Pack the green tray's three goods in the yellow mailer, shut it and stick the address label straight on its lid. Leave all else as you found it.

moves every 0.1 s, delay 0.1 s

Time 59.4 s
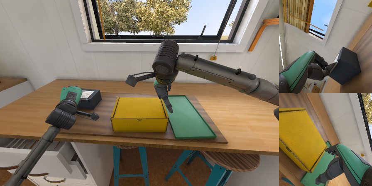C531 R527564335535593496486510599095t515492624i521602626m504603625r487603621l472601604e592536286 L419573358450558564490569429000t515461625i521447626m504448626r488449622l473447610e408599240 E500522

L501482505t500493497i500503498m500503498l500504500
L501481505t501488495i500505497m500505497
L502475508t501487496e498490519
L503467512500501500500t501489496i499506498
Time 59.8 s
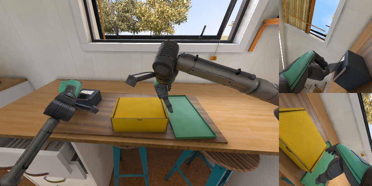C531 R527564335535593496486510599095t515492624i521602626m504603625r487603621l472601604e592536286 L419566361450558564490569429000t515460624i521448625m504449625r488453622l472451610e408597246 E500522

L511467508501506500500
L522474502501512500500
L529480496500516501500
L532485492500518501500
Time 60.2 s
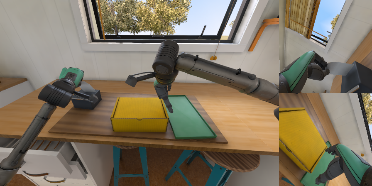C531 R527564335535593496486510599095t515492624i521602626m504603625r487603621l472601604e592536286 L426553364457558569482570431000t515460624i520448625m504449625r488453622l473451610e407592254 E500522

L533490491501519500500
L533493490501520500500
L534497489500520500500
L533500488500520500500
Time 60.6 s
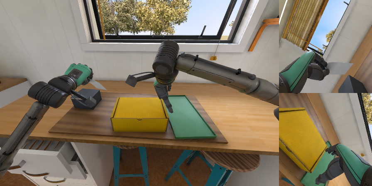C531 R527564335535593496486510599095t515492624i521602626m504603625r487603621l472601604e592536286 L441549360478557579462570439000t515460624i520448625m504449625r488453622l473451610e403589253 E500522

L533501488500520500500
L533502488500520500500
L534502488500520500500
L534502488501520500500
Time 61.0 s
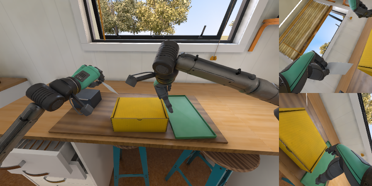C531 R527564336535593496486510599095t515492624i521602626m504603625r487603621l472601604e592536286 L457550355501557582446569452000t515460624i520448625m504449625r488453622l473451610e398585251 E500522

L534502488501520500500
L534503489500520500500
L534503489500520500500
L534503489500520500500
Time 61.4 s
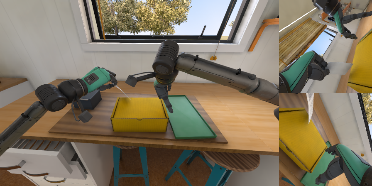C531 R527564336535593496486510599095t515492624i521602626m504603625r487603621l472601604e592536286 L473551350525557579434569471000t515460624i520448625m504449625r488453622l473451610e394580252 E500522

L533503489500520500500
L533502489500520500500
L534502489500520500500
L534502490500519500500
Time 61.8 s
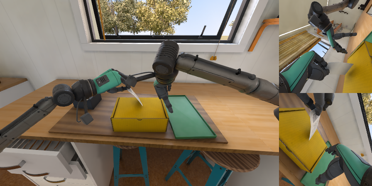C531 R527564336535593496486510599095t515492624i521602626m504603625r487603621l472601604e592536286 L488552346546557569428569491000t515460624i520448625m504449625r488453622l473451610e392573257 E500522

L523501493500513499500
L509500496500506499500
hold
hold
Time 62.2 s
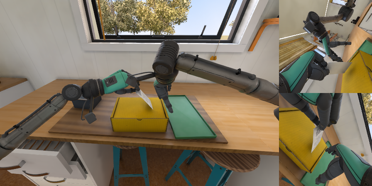C531 R527564335535593496486510599095t515492624i521602626m504603625r487603621l472601604e592536286 L496552343556556561428569502000t515460624i520448625m504449625r488453622l473451610e397575262 E500522

R493507500 L498508501503504500500
R487514500 L496516501506509500500
R481511501 L492519501504507500500
R478504501 L488518501
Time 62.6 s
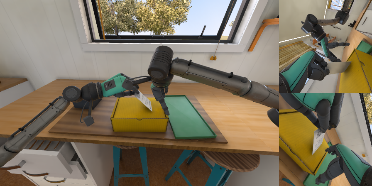C531 R523568335535593496486510599095t515492624i521602626m504603625r487603621l472601604e590537287 L495557343561553559429569511000t515460624i520448625m504449625r488453622l473451610e399579261 E500522

R476501499e481492508 L488518500
R478500499e483486506 L491519499
R485503499e488491504 L493518499
R491507500 L494516500
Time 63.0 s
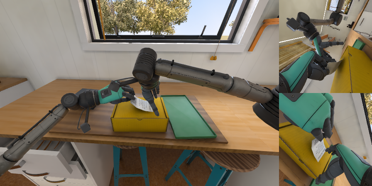C531 R514569336536593496486510599095t515492624i521602626m504603625r487603621l472601604e582534290 L491565343561553559429569512000t515460624i520448625m504449625r488453622l473451610e399583256 E500522

R496510500 L497510500
R499510500
R500507500
R501504500
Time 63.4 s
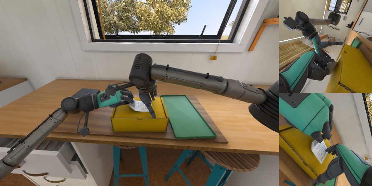C531 R512572335535594496486509599095t515492624i520602626m504603625r487603621l472601604e580535291 L489568343561553559428569512000t515460624i520448625m504449625r488453622l473451610e399585254 E500522

Ri501501500
hold
L500500501t500492497i500505498m500502499
Ri502501500 Lt500497499i500502499m500501500
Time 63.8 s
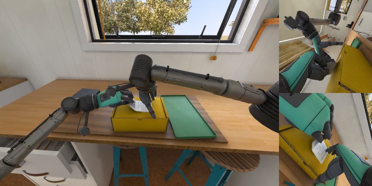C531 R512572336535594497486508599095t515492624i520602626m504603625r487603621l472601604e581535291 L489568343561553559428569512000t515460624i520448625m504449625r488453622l473451610e400585254 E500522

Lt500501500i500499500m500499500r500499500l500499500
Lt500501500i500498500m500499500r500498500l500498500
Lt500502500i500498500m500498500r500497500l500497500
Lt500503500i500497500m500497500r500497500l500497500
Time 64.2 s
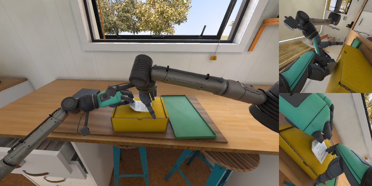C531 R512572336535594497486508599095t515492624i520602625m504603625r487603621l472601604e581535291 L489568343561553559428569512000t515461624i520447625m504448625r488451622l473450610e400585254 E500522

Ri502501499 Lt500507500i500493500m500492500r500493500l499493500
Lt500509500i500492500m500491500r500487501l500489500
Lt500510500r500489500l500491500
Lt499508500l500494500
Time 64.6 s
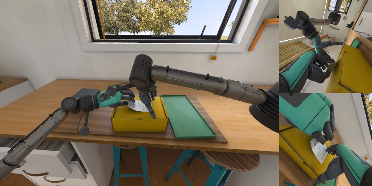C531 R512572336535594497486508599096t515492624i521603625m504603625r487603621l472601604e581535291 L489568343561553559428569512014t516468624i520439625m504440625r488441622l472441610e400585254 E500522

Ri502500500 L499500501l500496500
Ri502500501 L494500501t499503501
L488499501t498502501
L485499501t498501501e493496494
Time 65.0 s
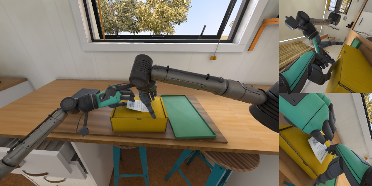C531 R512572336535594497486508599096t515492624i522605625m504603625r487603621l472601604e580535291 L488568343561553559428569512021t516474624i521438625m504438625r488437622l473435610e399585254 E500522

Ri501497501 L485500500t499498500
Ri501497501 L482500499t500495500
Ri501496501 L479502499t501495500
Ri500496501 L477502499
